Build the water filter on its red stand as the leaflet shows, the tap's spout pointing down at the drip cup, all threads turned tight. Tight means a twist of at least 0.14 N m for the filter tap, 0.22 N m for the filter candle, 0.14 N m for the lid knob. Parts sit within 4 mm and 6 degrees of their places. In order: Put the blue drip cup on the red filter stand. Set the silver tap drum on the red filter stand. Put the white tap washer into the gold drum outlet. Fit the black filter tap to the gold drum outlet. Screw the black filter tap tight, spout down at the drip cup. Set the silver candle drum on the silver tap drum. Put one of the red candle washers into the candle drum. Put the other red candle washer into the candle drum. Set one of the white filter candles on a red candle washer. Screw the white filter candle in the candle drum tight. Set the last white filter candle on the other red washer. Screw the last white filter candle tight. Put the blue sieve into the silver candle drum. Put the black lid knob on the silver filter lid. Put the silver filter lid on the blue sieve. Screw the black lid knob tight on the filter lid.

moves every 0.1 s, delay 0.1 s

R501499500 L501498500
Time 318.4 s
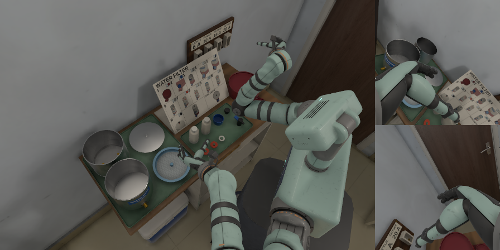C557 R589656461459530586591511540080t513490603i518589604m503590605e565711415 L507675345511525596591459500081t513510603i518411604m503411605e529632234

R502497499e497498494 L502496499
R503491499e491490483 L502491499e502491501
R503484499500500501500e490483474 L502484499e504483502
R503478498e492477471 L503478498500500501500e505477502
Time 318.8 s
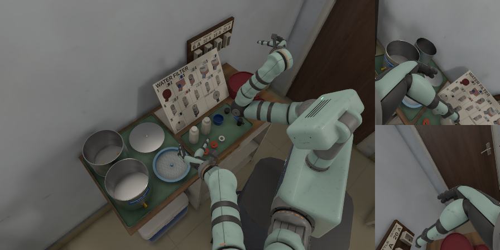C557 R589652461458530586591512540080t513490603i518589604m503590605e562706409 L507671345511525596591459500081t513510603i518411604m503411605e530628234

R503474498e493473471 L503474498e507474501
R502473499e494470473 L502472499e507473502
R500475501e497473477 L501474500e506474502
R500478501e500477480 L500477501e504476503
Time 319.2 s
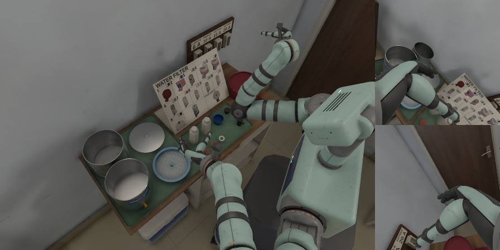C557 R590641460458530586591512540080t513490603i518589604m503590605e559692398 L508659344511525596591459500081t513510603i518411604m503411605e533617234

R501480500e501479482 L500479501e502478503
R501480500e501479482 L501480500e502478502
R501478500e500476482 L501479499e503477502
R501478500e500475483 L501477499e503477502
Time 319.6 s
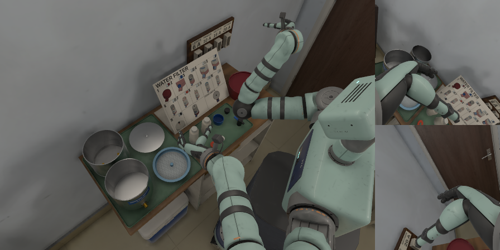C557 R590632460458530586591512540080t513490603i518589604m503590605e560681390 L508650345511525596591459500081t513510603i518411604m503411605e535606235

R501478500e500476484 L501478500e502478502
R501480501e501477484 L501480500e500480502
R500480501e501476483 L500480501e500479502
R500481501e500475482 L500481501e499480502
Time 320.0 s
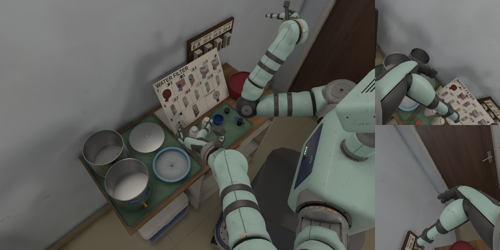C557 R589623460458530586591512540080t513490603i518589604m503590605e560669383 L507641345511525596591459500081t513510603i518411604m503411605e535597235

R501485500e501478481 L501485500e497483502
R501491500e500484483 L501490500e497488501
R501496500500500499500e499491488 L501495500500500499500e498496501
Le499501500
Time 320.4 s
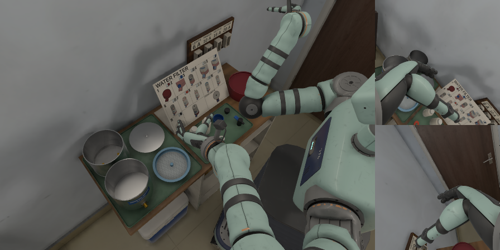C557 R589619460458531586591511540080t513490603i518589604m503590605e560662376 L507637345511525596591459500081t513510603i518411604m503411605e534591236

hold
R501498501
hold
hold
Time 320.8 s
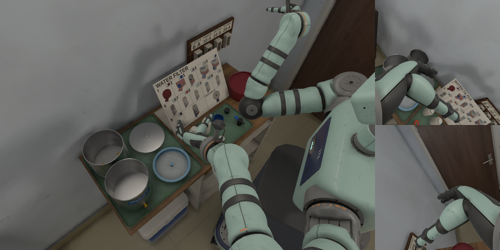C557 R589619461459531586591511540080t513490603i518589604m503590605e560662376 L507638345511525596591458500081t513510603i518411604m503411605e534592236

L501498499501499499500
L500498497501498497500
L498499495502497494500
L496499494503495490500
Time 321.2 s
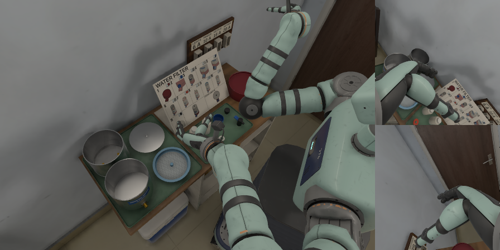C557 R589619461459531586591511540080t513490603i518589604m503590605e560662376 L506638344509523597589454502081t513510603i518411604m503411605e534592235

L495499492504494486500
L495498490506493483500
L494498489508491480500
L494497487510490476500
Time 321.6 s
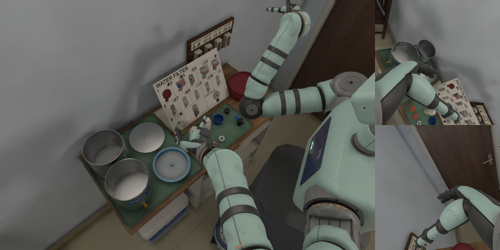C557 R589619461459531586591511540080t513490603i518589604m503590605e560662376 L503637340503512599573432506081t513510603i518411604m503411605e535595230

L493496486512489473500
L492495486514488471500
L492493485516487469500
L491490484519486467500e505512483
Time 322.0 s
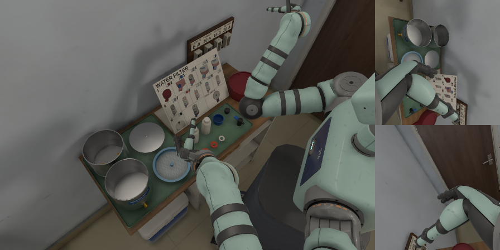C557 R589619460459531586591511540080t513490603i518589604m503590605e560662376 L498635333485492599536407498081t513510603i518411604m503411605e536600223

L489488483522485465500e506513482
L486486482524484463500e505516482
L483485480527484461500e506518481
L481485477530483461500e507519481
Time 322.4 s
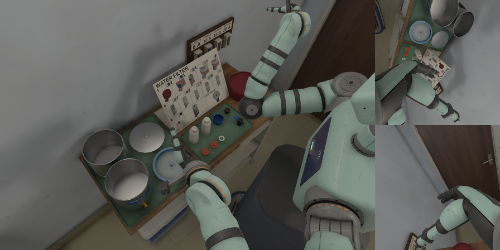C557 R589619460459531586591511540080t513490603i518589604m503590605e560662376 L490629324452474584485408464081t513510603i518411604m503411605e539607214

L477485473531482460500e507521481
L474488469533481459500
L472492465535480459500
L471497462535480458500
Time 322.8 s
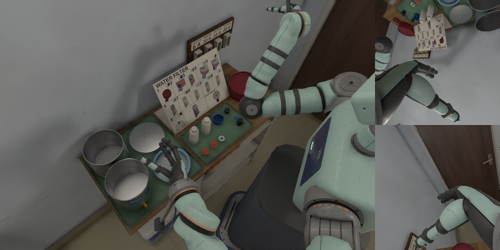C557 R589619460459531586591511540080t513490603i518589604m503590605e560662376 L477625309416481551459459418081t513510603i518411604m503411605e543617206

L471504459536480458500e509527484
L472511457536479458500e509530485
L472518455535479458500e508530488
L474524454535478459500e508530490
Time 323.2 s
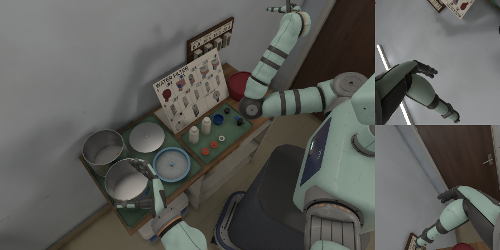C557 R589619460459531586591511540080t513490603i518589604m503590605e560662376 L463632288405521522485531406081t513510603i518411604m503411605e547629200

L477530456533478460500e507530492
L481536460531479460500e505529495
Re500501501 L486541466529481461500e503530498
L492545474527484461500e502532499
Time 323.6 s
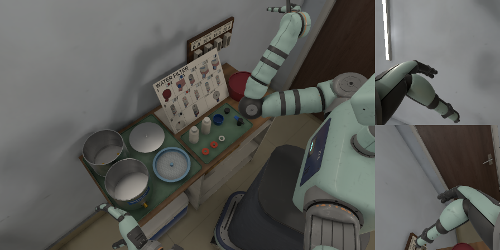C557 R589619460459531586591511540080t513490603i518589604m503590605e559662377 L454650270426566516543563435081t513510603i518411604m503410605e549643197

L500545484524488461500e498530503
L508544495522492462500e497531505
L513540505521496464500e496527506
L517533513520500467500e495525508
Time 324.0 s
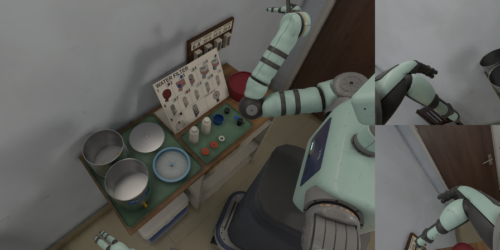C557 R589619460459531586591511540080t513490603i518589604m503590605e560662377 L458671267469588537582544464081t513510603i518411604m503410605e548656199

L520527518519503470500e494523509
L522520521517506473500e494520509
L522513521516507476500e493518510
L521507520514508479500e494516510
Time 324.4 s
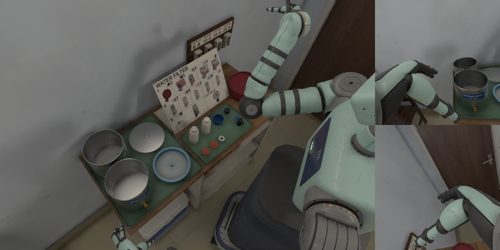C557 R589619460459531586591511540080t513490603i518589604m503590605e560662377 L467681276509579561592516465081t513510603i518411604m503410605e546666203

L519502519513508483500e495514509
L517500517511507486500e495512508
L514499513509506489500
L510497510507505492500
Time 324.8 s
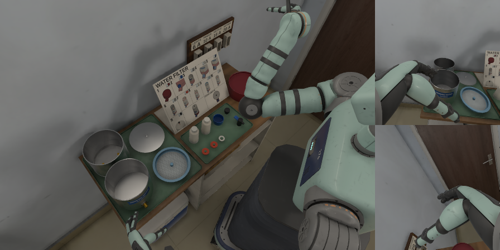C557 R589619460459531586591511540080t513490603i518589604m503590605e560662377 L475682284533562571590502457081t513510603i518411604m503410605e544671206

L507497507505503495500
L505498503502502498500
L503498501
L502498500500500500500
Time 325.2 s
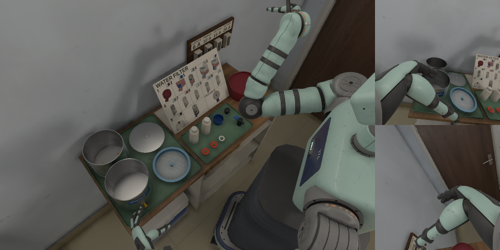C557 R589619460459531586591511540080t513490603i518589604m503590605e560662377 L477681286538558572589500454081t513510603i518411604m503410605e543672207

hold
hold
L501498501
Rt500501500i500499500m500499500
R500492503505500501500t500502500 L500506503
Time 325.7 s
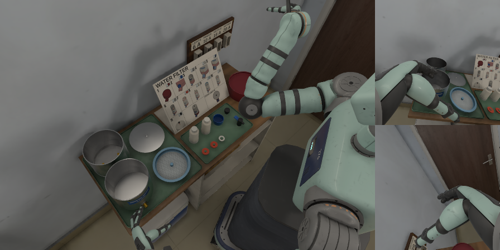C557 R589619460459531586591511540080t513490603i518589604m503589605e560662377 L477681286538557573589500454081t513510603i518411604m503410605e543672207

R496483505512500501500t500513503i500492502m500495500e507514513 L497516506
R493477507516499500500t500502501i500498501m500497500e511523523 L494526509
R491475508517499499500e514525528 L492535512
R488476507518498499500e518526530 L492539513
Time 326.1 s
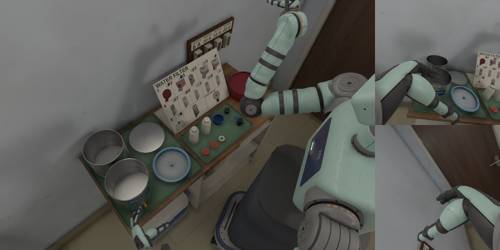C557 R585609463458512590591502542078t513495605i518585605m503586605e564670385 L474693289538557573589500454081t513510603i518411604m503410605e542679212

R485478505519496498500e522526531 L492539512
R482480502518494497500e524526530 L494536508
R479483500517493497500e526524530 L497532505
R475488498516492496500e529523529 L500525503
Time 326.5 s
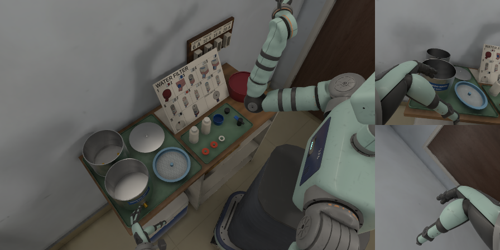C557 R576600464452490587587486547080t513493604i518586605m503586605e574680399 L470710293538557573589500453081t513510603i518411604m503410605e541688220

R471494496515490494500e532522528 L501520501
R468500495513488493500e533520525 L501512500
R465505494512487493500e530518518
R464511494510487492500 L502499500
